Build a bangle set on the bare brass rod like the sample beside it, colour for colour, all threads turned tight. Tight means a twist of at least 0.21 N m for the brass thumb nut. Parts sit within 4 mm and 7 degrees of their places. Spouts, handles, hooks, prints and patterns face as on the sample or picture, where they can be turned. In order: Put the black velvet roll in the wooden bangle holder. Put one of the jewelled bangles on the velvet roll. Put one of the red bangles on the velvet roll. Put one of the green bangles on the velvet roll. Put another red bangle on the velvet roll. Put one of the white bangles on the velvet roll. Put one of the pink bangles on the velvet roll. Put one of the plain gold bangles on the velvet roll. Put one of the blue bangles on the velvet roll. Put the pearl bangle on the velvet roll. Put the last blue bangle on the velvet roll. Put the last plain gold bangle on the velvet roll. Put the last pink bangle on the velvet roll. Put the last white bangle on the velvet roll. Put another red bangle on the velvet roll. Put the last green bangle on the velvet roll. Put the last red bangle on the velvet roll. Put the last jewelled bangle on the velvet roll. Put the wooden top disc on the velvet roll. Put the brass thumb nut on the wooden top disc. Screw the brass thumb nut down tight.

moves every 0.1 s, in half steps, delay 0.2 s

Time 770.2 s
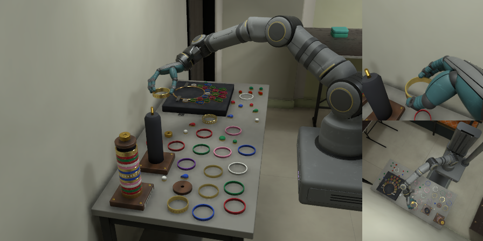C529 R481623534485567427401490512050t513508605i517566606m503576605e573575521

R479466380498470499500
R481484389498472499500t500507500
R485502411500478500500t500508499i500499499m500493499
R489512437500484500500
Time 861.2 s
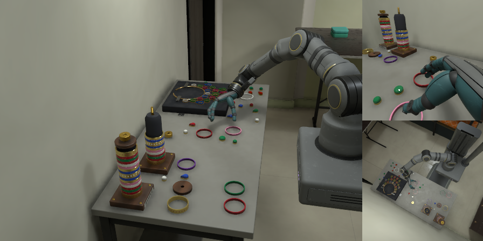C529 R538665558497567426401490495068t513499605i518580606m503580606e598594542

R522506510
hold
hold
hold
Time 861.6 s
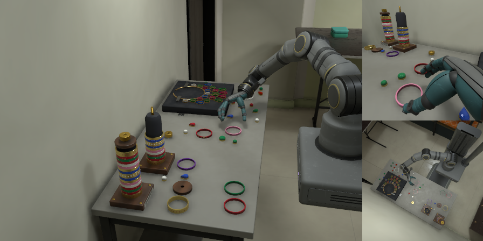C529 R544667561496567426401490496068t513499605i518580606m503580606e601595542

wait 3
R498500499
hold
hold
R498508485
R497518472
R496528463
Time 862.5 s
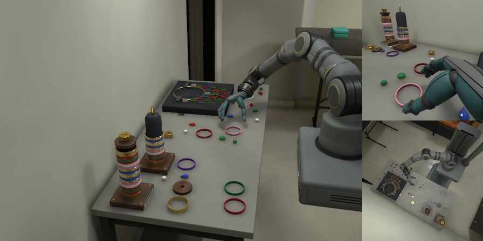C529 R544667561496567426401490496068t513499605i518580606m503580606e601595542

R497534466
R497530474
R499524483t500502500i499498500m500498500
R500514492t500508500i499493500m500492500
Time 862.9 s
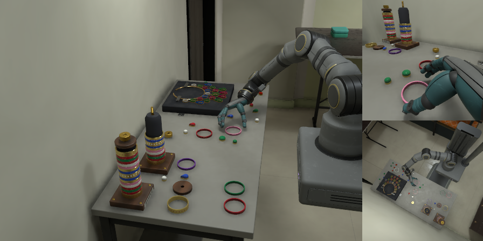C529 R543672555496567426401490496068t513499605i518580606m503580606e601595542

R499508498t500501500i499500500m500500499
Rt500506500i500497500m500499499
R498502499t499506500i500497500m500499500
hold
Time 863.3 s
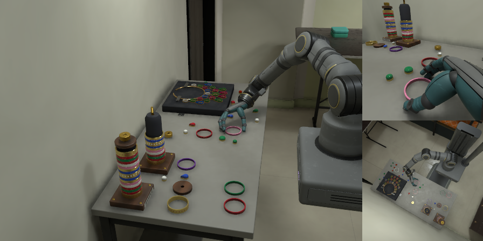C529 R543674554496567426401490496062t514502605i517577606m503577605e601595543

Rt498505500i500497500m500497500
Rt499505500i500497500m500496500
hold
R500500500i500498500m500496500
Rt498505500i500498500m500495500
R500498500
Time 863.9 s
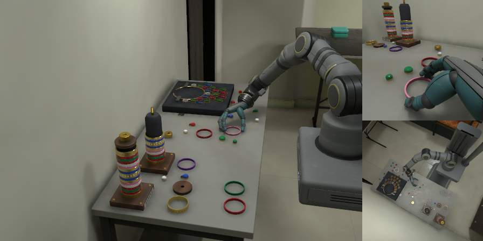C529 R543674554496567426401490496053t514508605i517570606m504576605e601595543

R498494499i500498500
R496482499
R493466496
R481436486500502500500t500505500m500494500
R468412474500504500500
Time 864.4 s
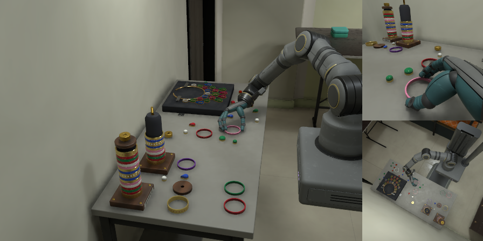C529 R543672554496567426401490496052t513508605i517569606m504576605e601593542

R452396464
R440392456500504500500
R431398450
R424402446500504500500
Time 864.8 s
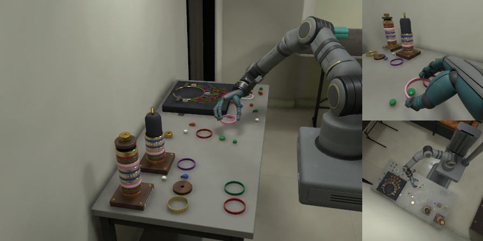C529 R536655548495567426401490498051t513508605i517569606m503575605e601580537

R420410443
R417414440498504499500
R414418437498504501500t501506500
R412422436
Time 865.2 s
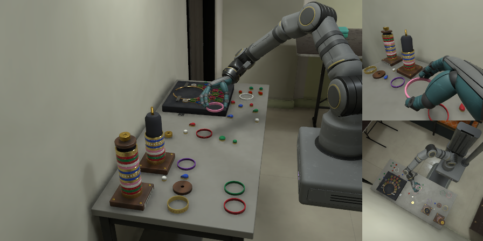C529 R522639538494567426400490500051t513508605i517569606m503575605e598569530

R410428436500504500500
R407432433500504500500
R403440430
R401448429499504502500
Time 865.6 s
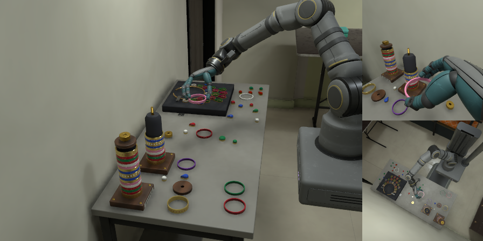C529 R507626527492567426400490502051t514508605i517569606m503575605e593563523

R398460428500504500500
R396470427500506500500
R403488431
R417502442499504502500
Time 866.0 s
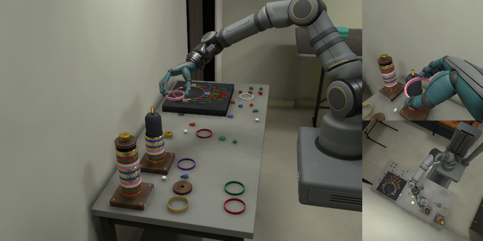C529 R489618514491567426401491504051t515508605i517569606m503575605e585562519

R439512458
R459512474
R481508486
R493504494500502500500
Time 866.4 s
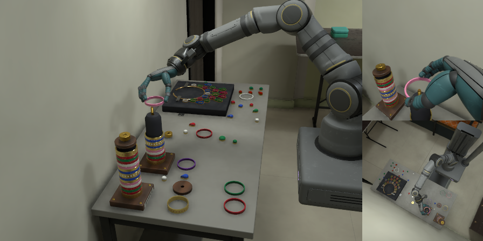C529 R477619505489567426401490506051t515508605i517569606m503575605e578566517

hold
hold
hold
R499500502
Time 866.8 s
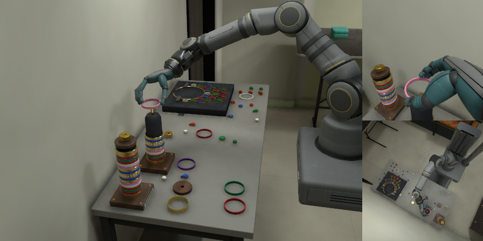C529 R476620504489567426401490506051t515508605i517569606m503575605e577566517

R499502502
R499516502
R501534502
R501556502t499505500
R501572502
R500580500
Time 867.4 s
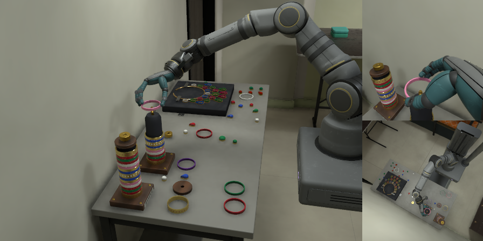C529 R476623505489567426401490506051t515508605i517569606m503575605e576568518

R500580500
R500570500
R499558502
R499540502
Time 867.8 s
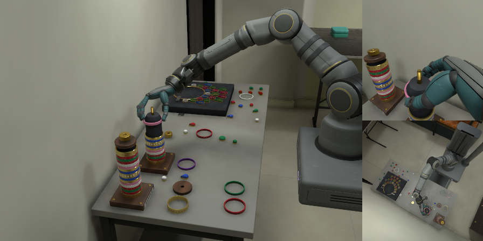C529 R476637505489567426401490506052t514508605i517569606m503575605e574575522

R500526500t499504500m500496500
R502514501t500502500m500499500
R502508501t500499500i500501500m500501500
Ri500502500m500501500
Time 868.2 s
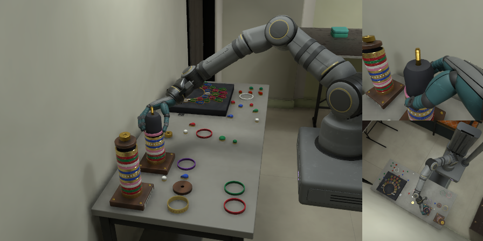C529 R476644505489567426401490506052t514507605i517569606m503575606e573578523

Rt500498500i500502500m500502500
R500500500t500497500i500503500m500503500
Rt500494500i500507500m500505500
Rt499494500i500508500m500503500
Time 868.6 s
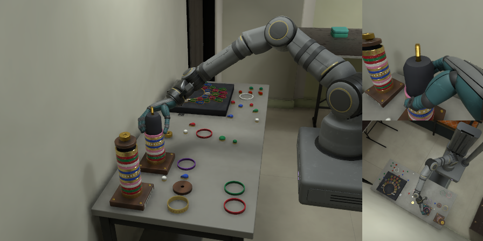C529 R476645505489567426401490506056t514506605i518572606m503578606e573579524

Rm500501500
Rm500499500
hold
hold
hold
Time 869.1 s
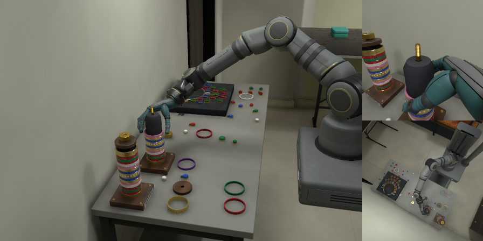C529 R476645505489567426401490506067t513499605i518579606m503580606e573579524

R505498518500504500500
R512498539500508500500
R525500573500518500500
R537504598500524500500
R551508616500530500500
R560510619500530500500
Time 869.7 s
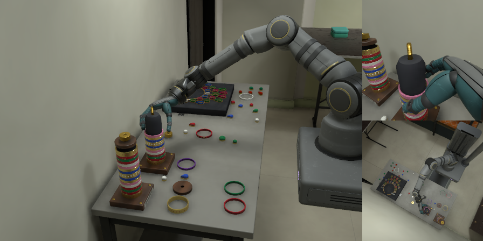C529 R478645513484567427401490513067t513499605i518579606m503580606e577578526

R569512617500532500500
R574514614500532500500
R577518611500532500500
R580520609500532500500
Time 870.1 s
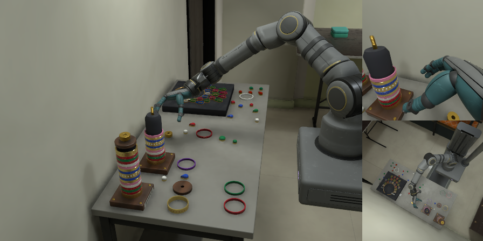C529 R488647533470567432406490531067t513499605i518579606m503580606e587576531

R583522606500530500500
R586522603500530500500
R588522601500532500500
R589524599501532498500
